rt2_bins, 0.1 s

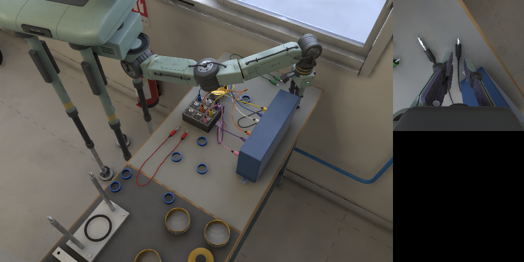R 898 29 964, 4 -7 -100, 55 -83 8, 21. Base. Camera 808 -895 1963, -20 54 -82, 95 31 -3

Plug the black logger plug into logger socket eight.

0 128 128 126 128 128 128 211 128 128 128
